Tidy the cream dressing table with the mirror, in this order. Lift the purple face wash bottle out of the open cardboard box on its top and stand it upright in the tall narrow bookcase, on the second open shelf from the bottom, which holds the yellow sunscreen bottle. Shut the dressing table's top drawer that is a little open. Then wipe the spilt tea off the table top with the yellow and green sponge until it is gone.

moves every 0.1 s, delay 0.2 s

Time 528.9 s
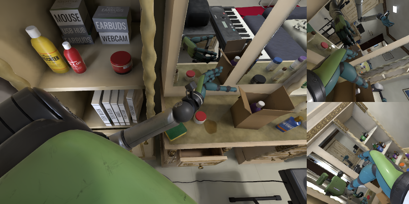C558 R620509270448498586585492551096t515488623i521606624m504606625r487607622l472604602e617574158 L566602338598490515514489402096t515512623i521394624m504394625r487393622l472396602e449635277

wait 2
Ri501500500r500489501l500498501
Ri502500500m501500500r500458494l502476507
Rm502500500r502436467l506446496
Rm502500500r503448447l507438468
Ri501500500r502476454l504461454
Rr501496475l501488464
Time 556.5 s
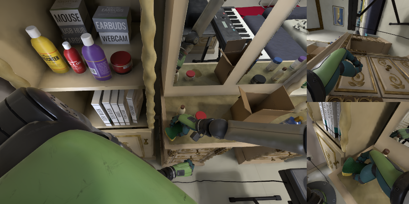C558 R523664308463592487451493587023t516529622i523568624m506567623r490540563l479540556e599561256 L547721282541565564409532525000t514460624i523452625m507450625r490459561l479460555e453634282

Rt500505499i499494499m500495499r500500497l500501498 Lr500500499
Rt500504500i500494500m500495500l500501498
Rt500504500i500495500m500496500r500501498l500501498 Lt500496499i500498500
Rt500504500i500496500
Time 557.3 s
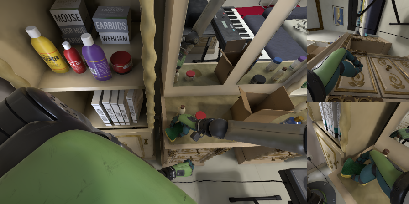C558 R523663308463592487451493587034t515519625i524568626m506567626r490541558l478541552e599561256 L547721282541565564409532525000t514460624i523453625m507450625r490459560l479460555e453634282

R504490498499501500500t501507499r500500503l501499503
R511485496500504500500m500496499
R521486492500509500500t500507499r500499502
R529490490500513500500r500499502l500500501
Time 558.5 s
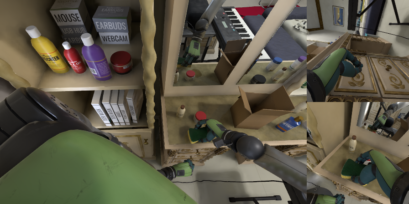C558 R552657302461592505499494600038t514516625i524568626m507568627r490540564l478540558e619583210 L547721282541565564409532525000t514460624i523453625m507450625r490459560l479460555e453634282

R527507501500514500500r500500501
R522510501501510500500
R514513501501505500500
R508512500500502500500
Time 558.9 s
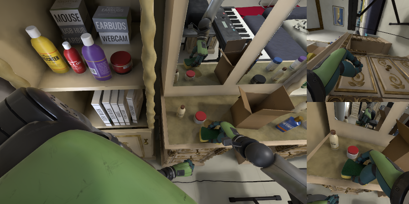C558 R565659303463592514522494597038t514516625i524568626m507568627r490540565l478540558e618589201 L547721282541565564409532525000t514460624i523453625m507450625r490459560l479460555e453634282

R503506501
hold
hold
Rt501509499
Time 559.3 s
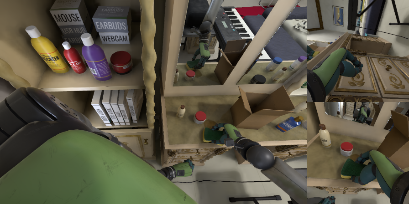C558 R568663303464592516525493597038t514516625i524568626m507568627r490540565l478540558e617590201 L547721282541565564409532525000t514460624i523453625m507450625r490459560l479460555e453634282

R500501500t501516498i499492498m500492497r500500499
Rt502525496i499488497m499488496r500500497l500500498
R500502500t503533492i498484496m499485494
Rt503528493i498487496m499487495r500500497l501501498
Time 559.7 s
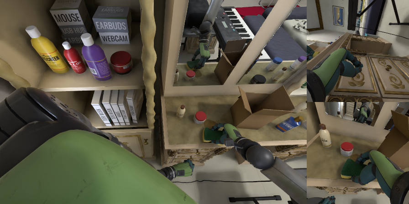C558 R568663303464592516525493597035t515517625i524567626m507567626r490540565l478540558e617590201 L547721282541565564409532525000t514460624i523453625m507450625r490459560l479460555e453634282

Rt502520495i498490497m500490496r500500497l501501498
R500501500t501512497i499493498m500493498l501501498
R500502500t500508498i500495499m500495498r500500497l500500498
Rt500506499i500496499m499496499r500501497l500500498
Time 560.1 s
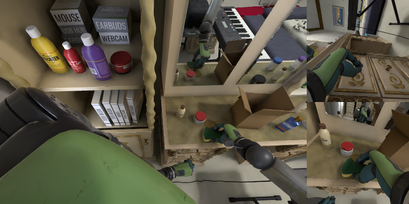C558 R568664303464592516525493597022t515526624i523563625m507563625r490540561l479541555e617590201 L547721282541565564409532525000t514460624i523453625m507450625r490459560l479460555e453634282

Rt500506499i500496499m499496499l500500498
Rt501506499i499496499m499496499r500502499
R500502499t501507499i499496499m500496499r500501501l500500501
Rt501507499i499496499m500497499r500500503l500499502
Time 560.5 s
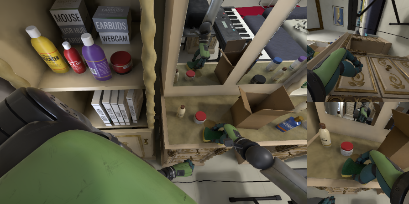C558 R568664303464592516525493597030t515520625i524565626m506565626r490541558l479541553e617591201 L547721282541565564409532525000t514460624i523453625m507450625r490459560l479460555e453634282

Rt500507499i500496499r500499503l500499503
R500502500r500499503l501499503
R500502507500502500500r500500503
R501502516500504500500t501510499m500495498
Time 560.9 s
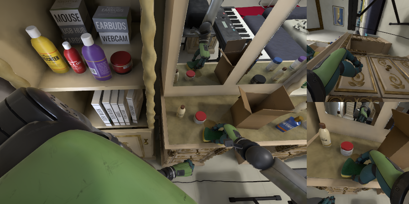C558 R568664303464592516525493597033t515519625i524566626m507566626r490541561l478540555e617591201 L547721282541565564409532525000t514460624i523453625m507450625r490459560l479460555e453634282

R502502522500506500500t501513498i499494499m499494498r499500500
R504502525500508500500t501517498i499492499m499493498r499500497l500501498
R506501526500508500500t501519497i499492498m499493498
R508501525500507500500t501518497l500500498
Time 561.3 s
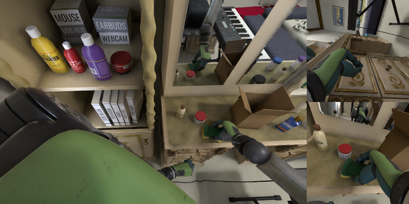C558 R569665310465592518531493595033t515517625i524565626m506565626r490541563l479539557e614594206 L547721282541565564409532525000t514460624i523453625m507450625r490459560l479460555e453634282

R509501523500505500500t501514498i499495498m500495498r500501497l500501498
R509501520500504500500t501511498i499497499m500497499l500501498
R504501510t500510499
R498501495500500499500t500509499m500498499r500500501l501500501
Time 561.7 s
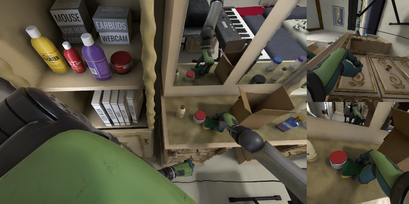C558 R573665320466592521540494592029t515519625i524564625m506563625r490541559l478541554e612595213 L547721282541565564409532525000t514460624i523453625m507450625r490459560l479460555e453634282

R493501486501498499500i500497499r500500502l501499502
R491502482500497500500t500509499r500499503
R491503480500495501500m500495499l500499502
R492503479500494500500t501510499i499494499r500500502
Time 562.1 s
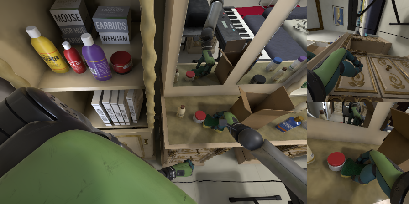C558 R572664318467592521539493592033t515519625i524567626m506567626r490542560l479541554e612596210 L547721282541565564409532525000t514460624i523453625m507450625r490459560l479460555e453634282

R493502480499495500500t501511498i499493499m500493498r500500501
R494503483499495500500r500500499l501500499
R497503493500498501500t501510499i499493499m499493498
R501502506499502501500t500508499i499494499m499494498
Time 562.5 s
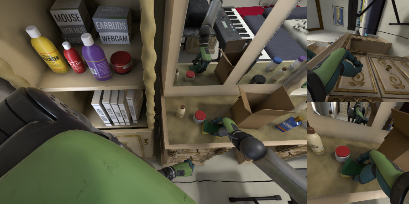C558 R569664310466592519532493594032t515520625i525567626m507567627r490541562l478540556e614594204 L547721282541565564409532525000t514460624i523453625m507450625r490459560l479460555e453634282

R504502514499505500500
R506502518500506500500t500508499r500500501l500500501
R507502520500505500500i499496499r500500502
R509502520500504500500t501511499
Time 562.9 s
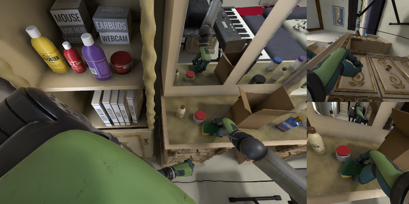C558 R569665313466592520535493593033t515518625i524566626m507565626r490541560l479540555e613596208 L547721282541565564409532525000t514460624i523453625m507450625r490459560l479460555e453634282

R509501518500503500500t501514498i499495498m500495498
R508501516500503500500t501517497i499494498m500494498r500501498l500500499 Li501497500
R502502506500501500500i499493498l501501498
R496501493500499500500t501518497i499493498m499494498r500500497
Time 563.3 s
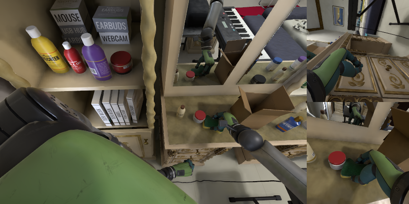C558 R573665321467592521541494591033t515517625i524565626m507564625r490541562l478540556e611596213 L547721282541565564409532525000t514460624i524453625m507450625r490459560l479460555e453634282

R492502484500497500500t501518497m499493498r500501497l501501498
R490502480500496500500t501515498m499493498l500500498
R491502479500495500500t500512498m500494498r500501497l500500498
R492503478500494500500t500509498i499494499m500495498l500501498
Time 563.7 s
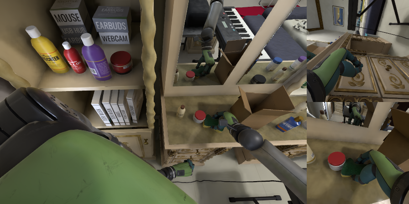C558 R571665317466592521538493592028t515522624i524565625m506565626r490542559l479541553e612596209 L547721282541565564409532525000t514460624i524452625m507450625r490459560l479460555e453634282

R492503479500494500500t500508499i500495499m500495499r500500499l500501500
R493503481499494500500t500507499i500496499m499496499r500500502l500500501
R495503487t500506499r500499503l500499503
Ri499495499r500499504l501499503
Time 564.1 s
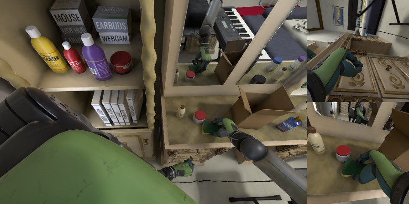C558 R568665309465592519531492595030t515521625i524566626m507566626r490542557l478542552e614594204 L547721282541565564409532525000t514460624i524452625m507450625r490459560l479460555e453634282

Rt500506499i499495499r500499503l501499503
Rt501508499i499494499r500499503
R500500500500500500500t501511499i499492499m500492498r500500501
R498494497t501512498i499492498r500501499l500500499
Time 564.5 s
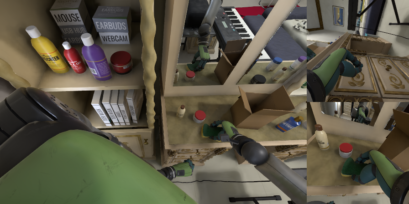C558 R568665307465592518529493596033t515520625i524568626m506568627r490541561l479540555e615594203 L547721282541565564409532525000t514460624i524452625m507450625r490459560l479460555e453634282

R494489494499499501500r500501498l500501498
R485485493499495501500t501510499r499501498 Li500498500
R476485494500489500500t501509499i499495499m500495498l500500499
R470489495500485500500t500508499i499496499l500499501
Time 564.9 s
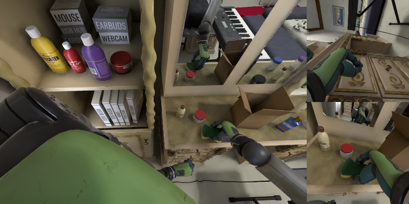C558 R564660305464592516526493596031t515520625i524566626m507566627r490542560l479541554e616592202 L547721282541565564409532525000t514460624i524452625m507450625r490459560l479460555e453634282

R468493497500483500500m500496498r500499502
R466497499500482500500t501508499l501499502
R465499501499482500500r500499503l501500502 Li501498500
R466501503499483501500t501508499
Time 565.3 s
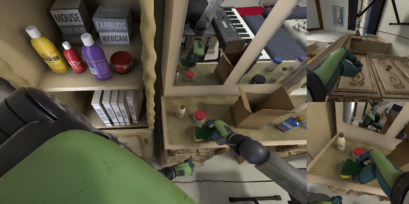C558 R552657303462592508505493600033t514518625i524566626m507566626r490541561l478540555e617586210 L547721282541565564409532525000t514460624i523452625m507450625r490459560l479460555e453634282

R465502505500482501500t501510499l500500501
R467503507500483500500t501511499
R469503508500484500500t501512498i500494498m499494498r500500499l500500499e486471550
R474506507500487500500i500494499r500500498e483475545
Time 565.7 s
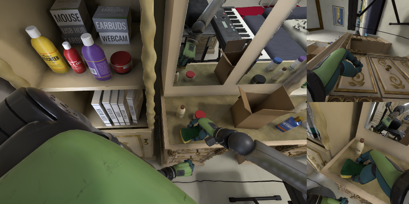C558 R537658304460592497478493597034t515517625i524566626m507566626r490541563l479540557e614579228 L547721282541565564409532525000t514460624i524452625m507450625r490459560l479460555e453634282

R480510506500491500500
R486513504500495500500t501513498i499494499r500501498l501500499
R491513503l501501499
R495510502t501512498
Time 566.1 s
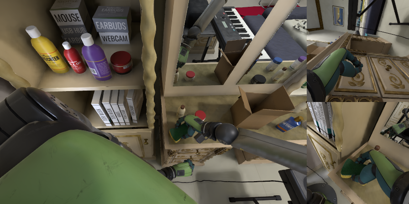C558 R526662307462592490461493592033t515519625i524566626m506566626r490541561l478540556e608572243 L547721282541565564409532525000t514460624i524452625m507450625r490459560l479460555e453634282

Rt501511499r500500499
Ri499495499
hold
R500500500
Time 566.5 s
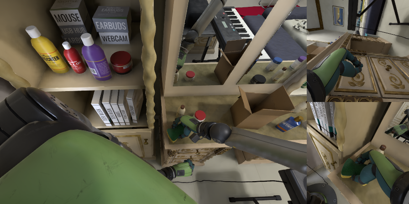C558 R525664307462592490461493592032t515518625i524566626m506566626r490542560l479541555e606574244 L547721282541565564409532525000t514460624i524452625m507450625r490459560l479460555e453634282

hold
hold
Rr500500501
R500500500
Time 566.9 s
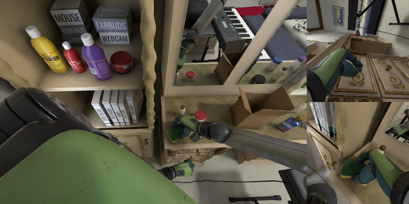C558 R525664307462592490461493592033t515518625i524566626m506566626r490541560l479541555e606574244 L547721282541565564409532525000t514460624i524452625m507450625r490459560l479460555e453634282

hold
hold
hold
hold
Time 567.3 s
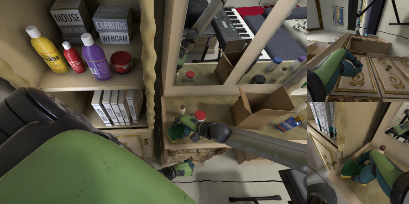C558 R525664307462592490461493592033t515518625i524566626m506566626r490541561l479541555e606574244 L547721282541565564409532525000t514460624i524452625m507450625r490459560l479460555e453634282

Rt501509499i500497499m500497499
Rt500501500i500506500m500507500r500500502l500500502
Rt500491500i500518500m500519500l500499504
Rt500487499i499521499m500521499r500501503
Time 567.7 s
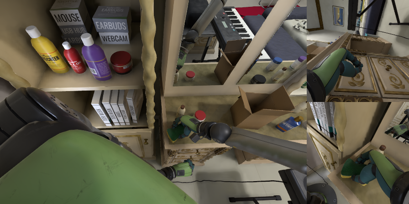C558 R525664307462592490461493592034t515518625i524567626m506566626r490541561l479541555e606574244 L547721282541565564409532525000t514460624i524452625m507450625r490459560l479460555e453634282

Rt501489499i499517498m500518498r500500502l500499503
Rt501492499i499510499r500500502
Rt500497500i500503500m500503500
Rt500501500i500499500m500499500r500499501
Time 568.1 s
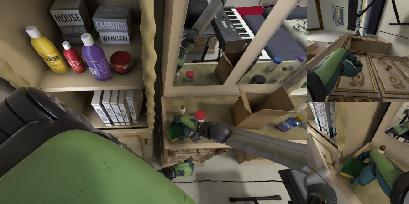C558 R525664307462592490461493592070t515505624i523589625m507590625r490542564l478539559e606574244 L547721282541565564409532525000t514460624i524452625m507450625r490459560l479460555e453634282

R500496500t500502500r500499501
R500489498
R501481496t500496500i500504500m500503500
R502473493t500496500
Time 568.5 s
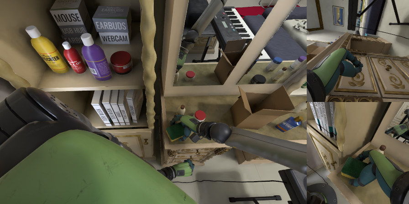C558 R525663307462592490461493592071t515504624i523589625m507590625r490541565l478539560e607573243 L547721282541565564409532525000t514460624i524452625m507450625r490459560l479460555e453634282

R503467489
R506462484
R508460480
R509462479
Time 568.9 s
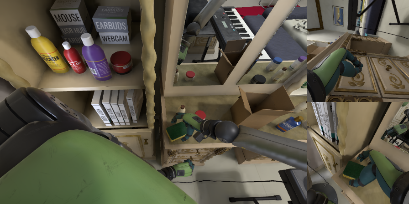C558 R526650303462592490461493592078t515501624i523593625m507593625r490541566l478539560e613566237 L547721282541565564409532525000t514460624i524452625m507450625r490459560l479460555e453634282

R507468482
R505476486
R503485491
hold
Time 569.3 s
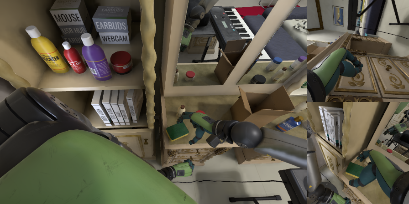C558 R530635295462592491461493592078t515501624i523593625m507593625r490541566l478539560e619556229 L547721282541565564409532525000t514460624i524452625m507450625r490459560l479460555e453634282

R500499499
hold
hold
R500500501500499500500 L500496497t501498499i502493502m500499500
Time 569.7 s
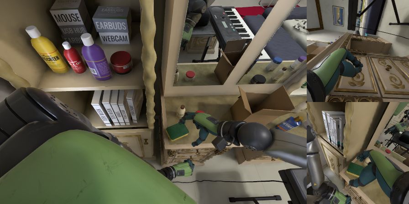C558 R530632293462592490461493592078t515501624i523593625m507593625r490541566l478539560e620554228 L547721282541565564409532525000t514460624i524452625m507450625r490459560l479460555e453634282

L500491494t500511501i502484503m501487502r500500502l500500502
R500500500 L500489493t500526501i502469502m501476502r500499503l501501503
Re500497501 L501488492t500531500i500470500m499474500r500500504l501502503
L501487492i500477498m499477499r500500502l500501503
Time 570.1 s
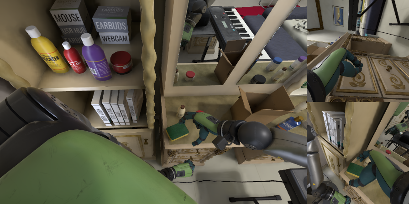C558 R530632294462592490460493591078t515501624i523593625m507593625r490541566l478539560e620553229 L547719280541565564409532525004t514464624i525445627m507444626r490459561l479460556e450634282

L500488492i499488498m499486499r499500502
L500489493t500504500i499494499r500500502
L501490494i499498499
L500494497t500499501r500501501
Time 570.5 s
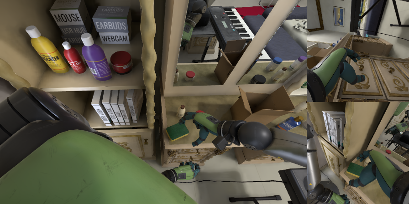C558 R530632294462592490460493591078t515501624i523593625m507593625r490541566l478539560e620553229 L547714277540565564409532525059t515491624i525417626m506417625r490459565l478461559e446634282

hold
L500500500
hold
hold
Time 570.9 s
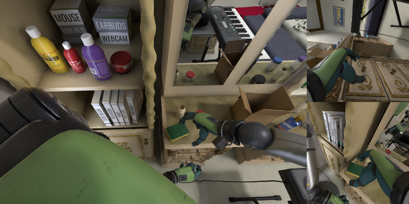C558 R530632294462592490460493591078t515501624i523593625m507593625r490541566l478539560e620553229 L547711276540565564409532525060t514491625i524416625m506416625r490460566l478461560e445634281

hold
hold
hold
hold
